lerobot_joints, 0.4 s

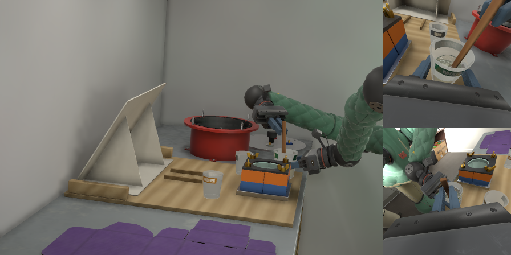R joints 28 78 -11 102 -29 93 -72, 597 -500 153, -17 92 -36, 98 18 1, 11. L joints 117 -15 -112 106 31 -72 -61, 599 -450 51, 82 -47 -32, -50 -86 -1, 67. Torso joints 457. Base. Camera 1301 1446 576, -20 -96 -21, -98 19 7
{"right_j1.pos": 27.9, "right_j2.pos": 78.2, "right_j3.pos": -10.9, "right_j4.pos": 102.3, "right_j5.pos": -29.1, "right_j6.pos": 92.7, "right_j7.pos": -71.6, "right_grip.pos": 10, "left_j1.pos": 116.7, "left_j2.pos": -15.1, "left_j3.pos": -111.8, "left_j4.pos": 106.1, "left_j5.pos": 31.0, "left_j6.pos": -71.9, "left_j7.pos": -60.6, "left_grip.pos": 61, "t1.pos": 457.4, "forward.pos": 0.0, "left.pos": 0.0, "turn_left.pos": 0.0}

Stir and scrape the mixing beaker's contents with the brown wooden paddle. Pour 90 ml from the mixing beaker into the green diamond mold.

{"right_j1.pos": 25.6, "right_j2.pos": 79.6, "right_j3.pos": -10.6, "right_j4.pos": 109.3, "right_j5.pos": -28.4, "right_j6.pos": 86.5, "right_j7.pos": -70.2, "right_grip.pos": 0, "left_j1.pos": 116.5, "left_j2.pos": -15.1, "left_j3.pos": -112.0, "left_j4.pos": 106.0, "left_j5.pos": 30.8, "left_j6.pos": -71.9, "left_j7.pos": -60.4, "left_grip.pos": 58, "t1.pos": 458.8, "forward.pos": 0.2, "left.pos": 0.0, "turn_left.pos": 0.1}
